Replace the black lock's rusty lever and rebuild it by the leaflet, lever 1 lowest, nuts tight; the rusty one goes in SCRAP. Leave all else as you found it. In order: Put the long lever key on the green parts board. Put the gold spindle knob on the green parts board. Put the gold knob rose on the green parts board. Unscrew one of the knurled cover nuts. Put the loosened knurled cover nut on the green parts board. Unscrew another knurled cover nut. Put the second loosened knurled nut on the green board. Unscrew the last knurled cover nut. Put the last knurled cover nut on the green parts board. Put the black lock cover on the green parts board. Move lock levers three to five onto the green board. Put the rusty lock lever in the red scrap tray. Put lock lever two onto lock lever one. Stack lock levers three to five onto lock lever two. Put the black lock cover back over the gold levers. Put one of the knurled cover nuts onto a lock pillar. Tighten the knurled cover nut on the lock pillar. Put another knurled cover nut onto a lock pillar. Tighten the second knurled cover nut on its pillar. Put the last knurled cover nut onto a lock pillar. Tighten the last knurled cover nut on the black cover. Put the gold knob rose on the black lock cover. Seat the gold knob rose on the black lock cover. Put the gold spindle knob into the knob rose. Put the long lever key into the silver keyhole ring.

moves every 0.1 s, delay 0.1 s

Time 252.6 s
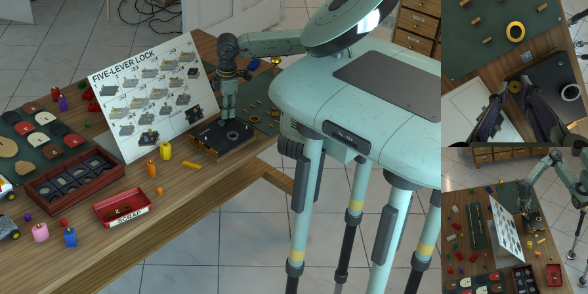C538 R509772640499600500528500404023e599706632

hold
R500499499500500499512
hold
hold
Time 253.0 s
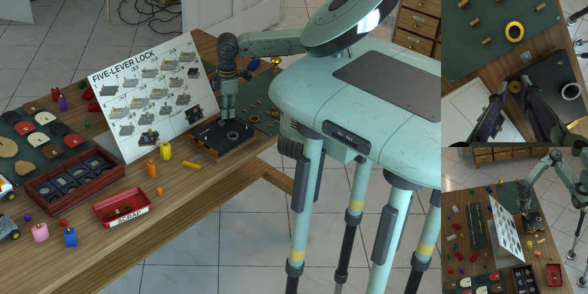C538 R509771640500600500528500404024e599705632

R500500500
hold
hold
R500500500
R500492500
